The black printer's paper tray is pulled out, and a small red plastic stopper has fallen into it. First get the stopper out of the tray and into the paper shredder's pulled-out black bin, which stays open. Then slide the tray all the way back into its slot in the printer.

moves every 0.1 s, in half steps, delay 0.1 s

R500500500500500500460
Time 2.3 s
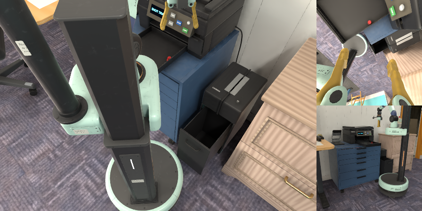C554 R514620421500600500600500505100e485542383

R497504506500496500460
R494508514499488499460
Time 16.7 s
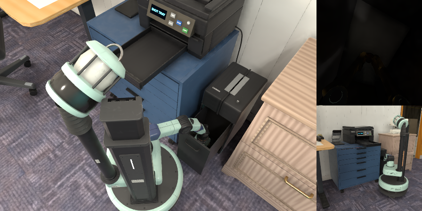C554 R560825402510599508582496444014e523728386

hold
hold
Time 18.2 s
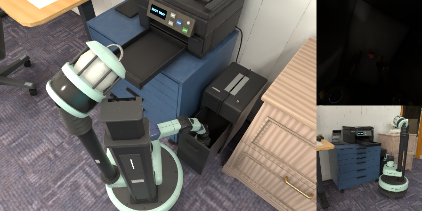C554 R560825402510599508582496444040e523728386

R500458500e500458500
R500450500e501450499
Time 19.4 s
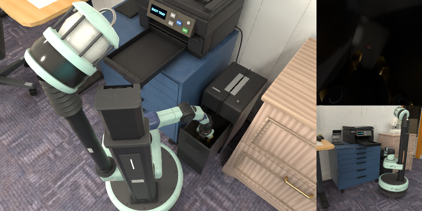C554 R560798402510599508582496444040e523702386

R500462500e500462500
R500462500e499460499
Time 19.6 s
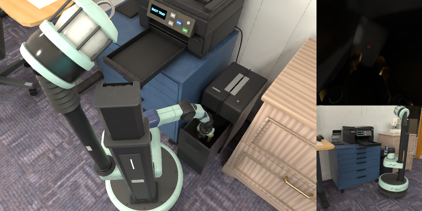C554 R560794402510599508582496444040e523698386

R500462500e499460499
R500460500e500460500
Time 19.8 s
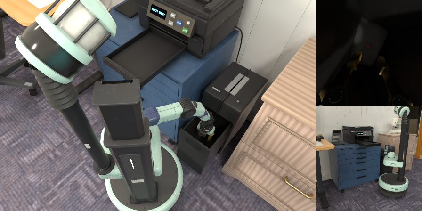C554 R560790402510599508582496444040e523694386

R500462500e500462500
R500466500e500466500
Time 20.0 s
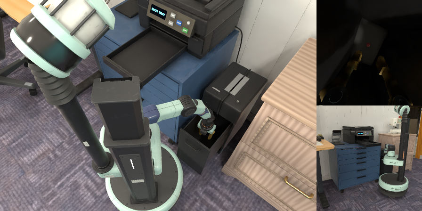C554 R560786402510599508582496444040e523690386

R500472500e500472497
R500482500e499482499
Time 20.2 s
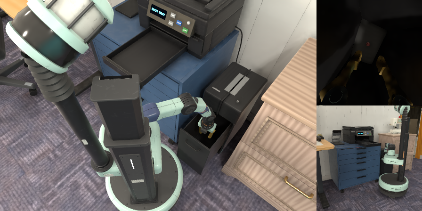C554 R560783402510599508582496444040e523686386

hold
hold
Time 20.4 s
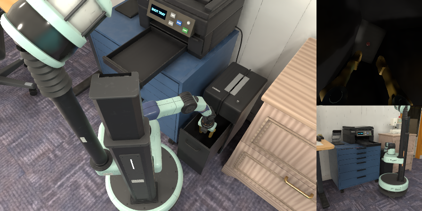C554 R560781402510599508582496444040e523684386

hold
R500498500
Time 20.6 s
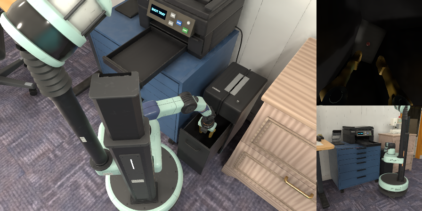C554 R560781402510599508582496444040e523684386

hold
R500498500
R500482500
